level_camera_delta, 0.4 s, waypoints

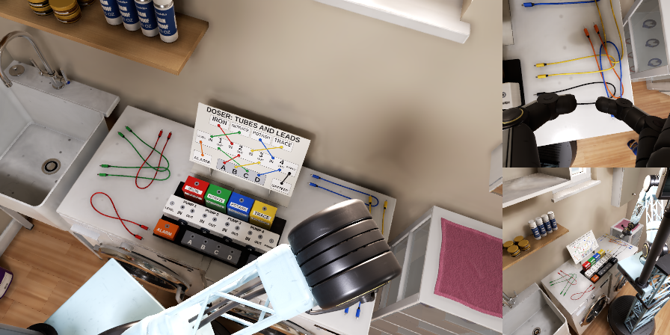R 340 1182 322, 26 90 34, 86 -5 -51, 25, tips 0 -25 158, 30 125 157, 0 23 160, -30 125 157. Base. Camera 1401, 4 88 48, 100 -5 0

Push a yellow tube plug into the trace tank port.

R450597578475545518500t500501500i500500500m500500500r500500500 B500500500
